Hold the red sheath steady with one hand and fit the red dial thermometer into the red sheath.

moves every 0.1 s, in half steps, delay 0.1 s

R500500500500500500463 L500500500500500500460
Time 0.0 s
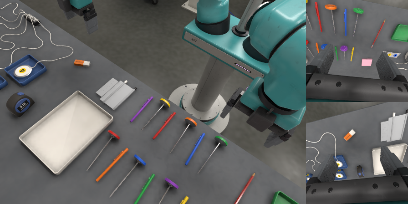C558 R450606390501600500577499437094 L557594297499600500577501436094

R501502494 L495504503502500499460
R506506485497500503500 L489512510503500497460
R509512469492498506500 L476526521508500494461
R513516454488496507500 L463538532513498491500
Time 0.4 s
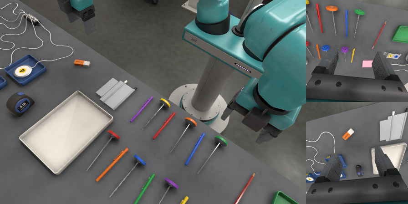C558 R451607388499600498577499437068 L556596298501600502577501436070

R518524434485496511500 L451550540516498485500
R523528421482496514500 L443558548519498482500
R525530413480494516500 L438562551523498483500
R525530411480494516500 L438564553523498483500
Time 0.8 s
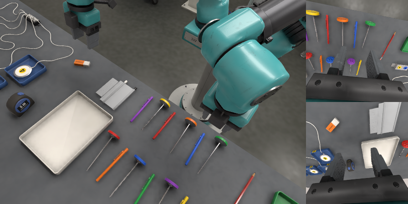C558 R454611375492599489579499439057 L547606306510599513578500437045

R525528420482496514500 L438564551521498482500
R521524429483496512500 L438564553521498482500
R517518448485496511500 L443558550520498484500
R510510467490498508500 L448552543518498486500
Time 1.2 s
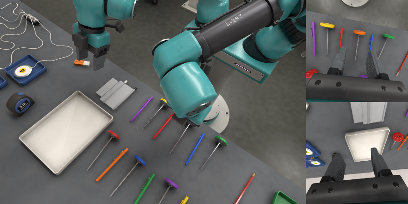C558 R459617358483595475581500442057 L533619318523593529578500438045

R504506482 L459540533515498489500
R502502492 L474526523510498494500
L487514511505500497500
hold
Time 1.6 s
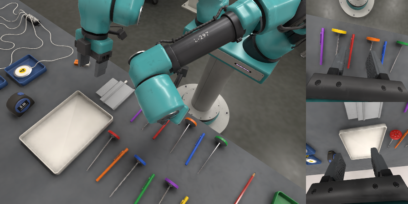C558 R461619353480594471582500442057 L524629325530587539579500439045

L500500500
hold
L500500500500500500478
L500506502
L499516504
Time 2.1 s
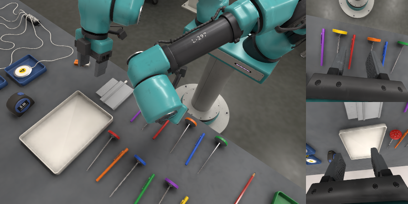C558 R461619353480594471582500442057 L523629325531587540579500439045

L499532506
L498550508
L498562510
L496564509500502500500
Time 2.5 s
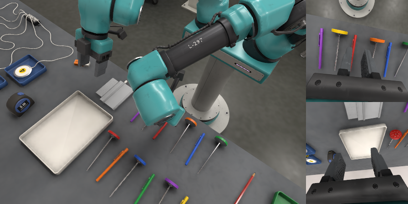C558 R461619353480594471582500442057 L523635327531587540579500439023

L497558505
L500550502
L500540500
L500526502
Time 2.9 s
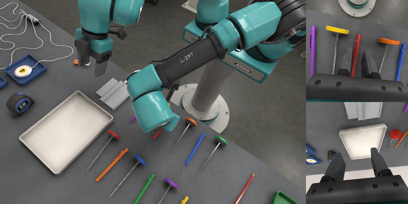C558 R461619353480594471582500442057 L522648328531586539578500438023

L500512500
hold
hold
hold
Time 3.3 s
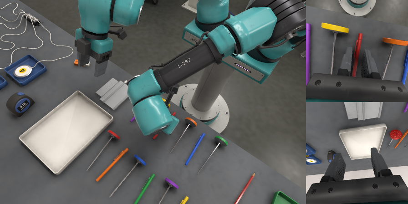C558 R461619353480594471582500442057 L522652328531587539579500438023

L500502500
L500506500
L500510500
L500510500
L500510500
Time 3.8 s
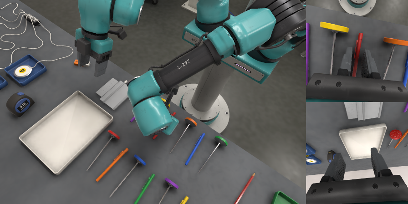C558 R461619353480594471582500442057 L522653328531587539579500438023

L500500500
hold
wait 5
L500500500500500500477
hold
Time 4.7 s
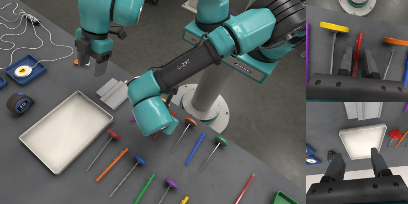C558 R461619353480594471582500442057 L522653328531587539579500438022

hold
hold
hold
hold
L500488500
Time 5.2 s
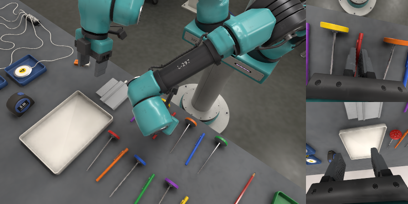C558 R461619353480594471582500442057 L522653328531587539579500438010

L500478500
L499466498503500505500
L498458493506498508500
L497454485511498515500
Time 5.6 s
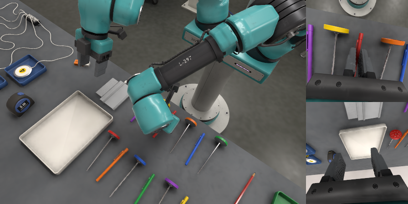C558 R461619353480594471582500442057 L522649328530587540578502438010

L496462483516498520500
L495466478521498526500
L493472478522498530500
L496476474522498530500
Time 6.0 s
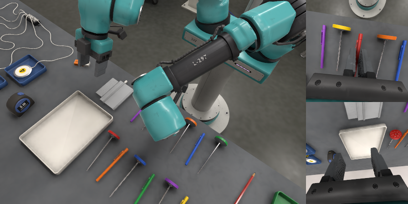C558 R461619353480594471582500442057 L521640324517585550578520440010

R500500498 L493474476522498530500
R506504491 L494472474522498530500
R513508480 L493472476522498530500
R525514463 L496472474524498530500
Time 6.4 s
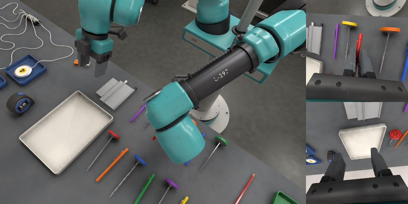C558 R461619353480594471582500442057 L520634319498578563571545446010

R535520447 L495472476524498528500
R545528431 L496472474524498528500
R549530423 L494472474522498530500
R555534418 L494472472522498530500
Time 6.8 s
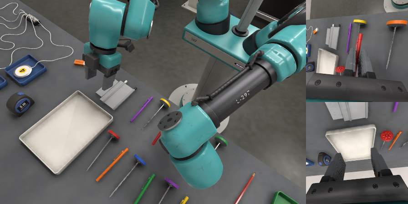C558 R468623342480594471582500442057 L519628314481563575559568457010

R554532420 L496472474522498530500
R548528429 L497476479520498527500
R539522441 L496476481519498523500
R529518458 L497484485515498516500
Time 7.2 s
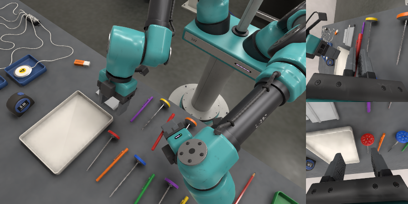C558 R480630325479594471582500442057 L518621308468546583542585469010

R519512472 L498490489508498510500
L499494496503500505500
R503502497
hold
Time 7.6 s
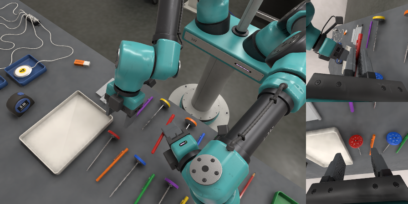C558 R484632318479594471582500442057 L518619305464537586535590475010

hold
R493508494500498500500
R487518487
R477534476500498500500
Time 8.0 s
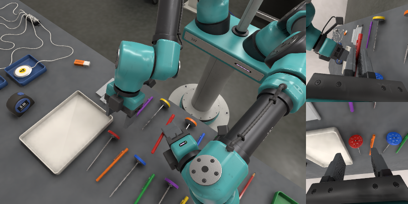C558 R484633318480594471582500443057 L518619306464537586535590475010

R474544469500496500500
R477554474500496500500
R484554482
R492554492
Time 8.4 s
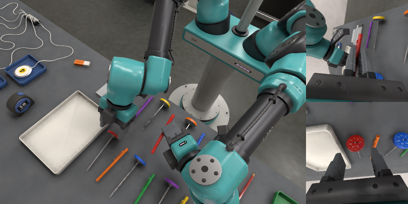C558 R479642312481594471583500445057 L518619306464537586535590475010

R499546498
R500536500
R500524500
R500512500
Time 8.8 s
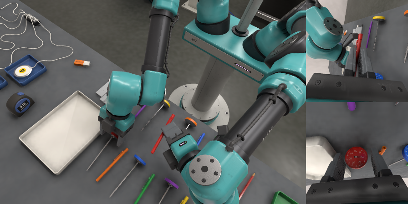C558 R478652311481594471583500445057 L518619306464537586535590475010

hold
hold
R500498500500500500460
R500500500500500500460
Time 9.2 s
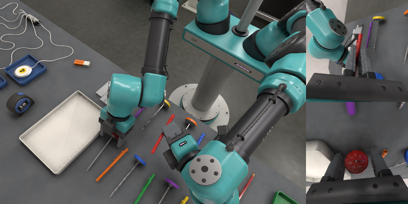C558 R478654311480594471583500445057 L518619306464537586535590475010

R500500500500500500460
R500500500500500500460
R500500500500500500490
R500500500500500500490
R500500500500500500490
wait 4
R501492502
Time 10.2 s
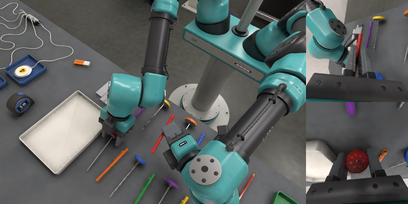C558 R478653311480594471583500445044 L518619306464537586535590475010

R505480503
R509462504
R516450510
R528444519498498500500
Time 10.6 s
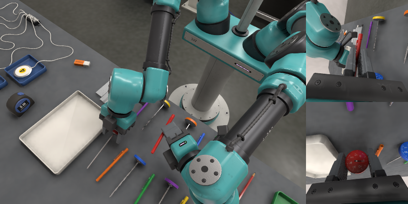C558 R479648312480594471583500445044 L518619306464537586535590475010

R541444528496498501500
R554456542496498501500
R565466553493498502500
R570476558493496502500
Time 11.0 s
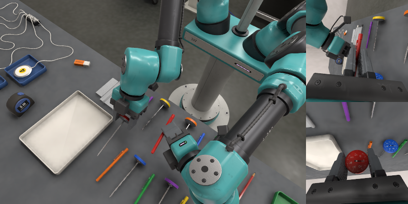C558 R489637320480592467584499446044 L518619306464537586535590475010

R576480561491496502500
R580484562492496500500
R583486559492496500500
R585490549491496502500
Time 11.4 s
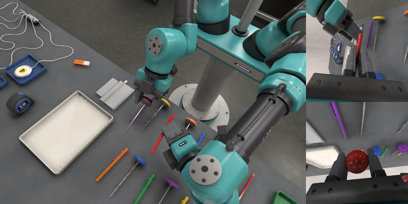C558 R505633333479590461585498448044 L518619306464537586535590475010

R591494542491496502500
R595500531491496502500
R594502520491496502500
R589502515491496502500
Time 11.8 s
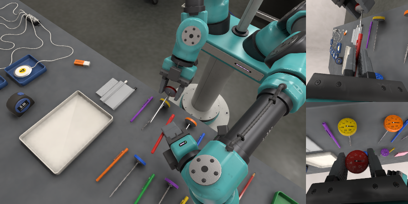C558 R525632341477586455587497450044 L518619306464537586535590475010

R575504512494496501500
R554502507496498501500
R534502504496498501500
R516500502
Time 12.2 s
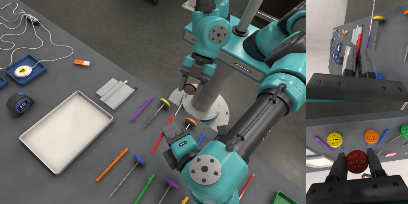C558 R539632344477584451588496452044 L518619306464537586535590475010

hold
hold
hold
R498496501
R495490503
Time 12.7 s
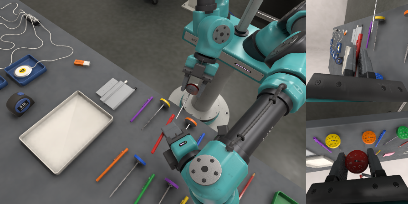C558 R540632344477584450588496453044 L518619306464537586535590475010

R493482504
R492478506
R494480507
R495486505
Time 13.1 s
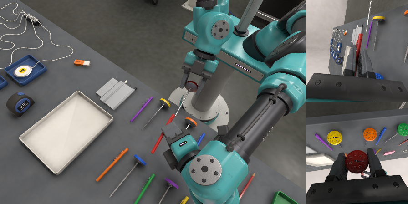C558 R539629345477584450588495453044 L518619306464537586535590475010

hold
hold
hold
R499498498
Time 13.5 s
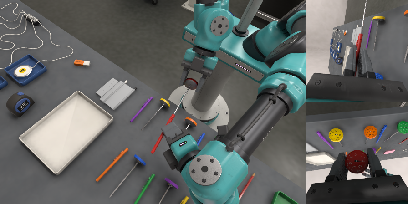C558 R538627346477584450588496453044 L518619306464537586535590475010

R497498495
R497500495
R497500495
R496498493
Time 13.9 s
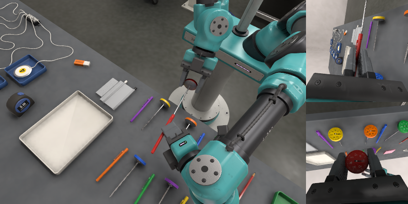C558 R538627345477584450588496453044 L518619306464537586535590475010

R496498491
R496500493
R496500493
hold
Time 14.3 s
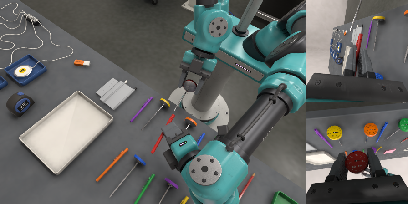C558 R537626343477584450588496453044 L518619306464537586535590475010

R499500498
hold
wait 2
R505500505502500499500
R507502512507500496500
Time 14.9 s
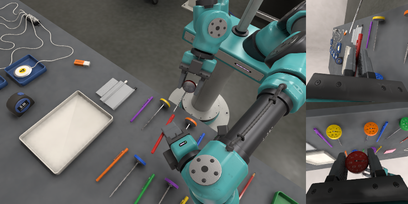C558 R536626343477584450588496453044 L518619306464537586535590475010

R507502514514498493500
R507502514519498490500
R505500512518500492500
R505500505516500494500
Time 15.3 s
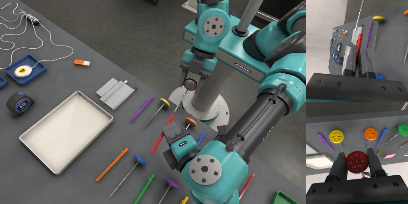C558 R538627345482589458588495453044 L518619306464537586535590475010

R503502503509500496500
R502500500
hold
hold
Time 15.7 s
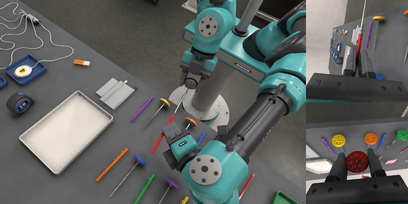C558 R539627346486592464588496453044 L518619306464537586535590475010

hold
R499500498
R497502495502500499500
R497502495
R498500493
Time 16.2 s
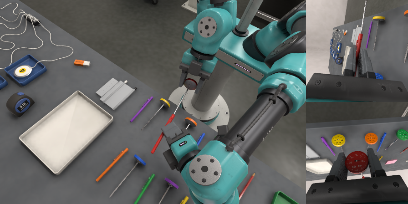C558 R538627346486593465588495453044 L518619306464537586535590475010

R496498493
R496498493
R496498493
R496500493
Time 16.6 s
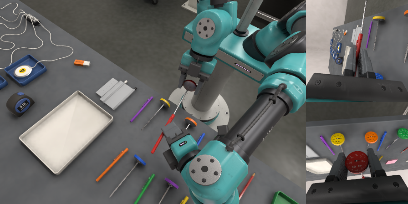C558 R537627344486593465588496453044 L518619306464537586535590475010

R497500495
hold
hold
R496498491
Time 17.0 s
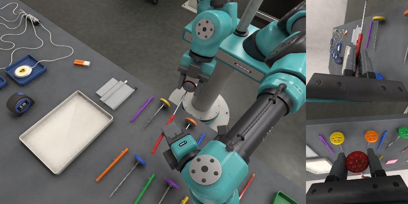C558 R537627343486593465588496453044 L518619306464537586535590475010

R489498479
R480498464
R474498455
R471496448500502502500
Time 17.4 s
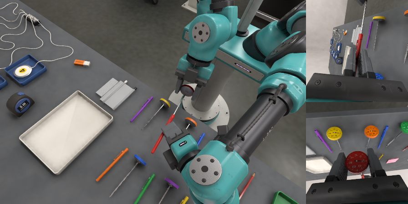C558 R534627338486593465588495453044 L518619306464537586535590476010

R468496443
R468494443
R468494443
R473496450
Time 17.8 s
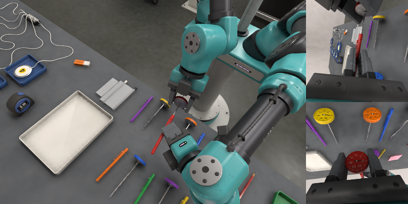C558 R528626328486593466588496453044 L517619305464537585535590475010

R477496459
R483498469
R487498478
R491498487
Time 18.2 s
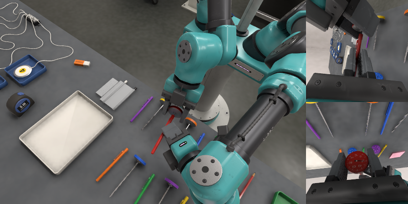C558 R524625318486593465588496452044 L518619305464537586535590475010

R494498492
L501500502
hold
hold
R500500500
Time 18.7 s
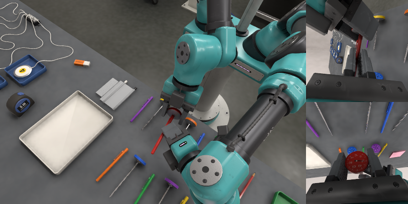C558 R523625317486593465588496453044 L518619305464537585535590475010

R501500504 L501500504502502500522
L501500502
L502500500500500500500
hold
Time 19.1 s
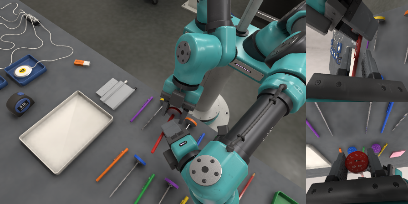C558 R523625318485593465588496452044 L518619306464536586534591476029

R500500502
R489500502 L505498497
R476500505 L514492493
R456506504502500499500 L528486486
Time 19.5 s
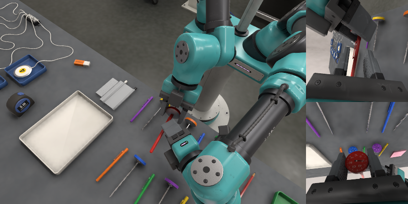C558 R522625318485593465588496452044 L519619305464537586535591476032

R438510502505502497500 L540478481499500498500
R421520495509504498500 L551472477497500495500
R410528491511506497500 L557466479496500491500
R405538485515506495500 L562462482493500486500
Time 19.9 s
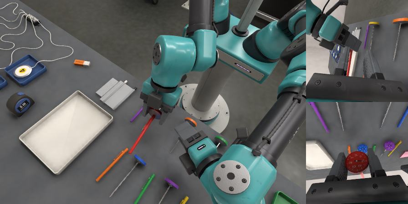C558 R507629318487594470587496451044 L528613301465539585537589474032

R406540481515506495500 L559460487492500484500
R410542480515506495500 L554464488492498484500
R416542482515506495500 L545470492491498486500
R431548486511506497500 L532478495495500488500
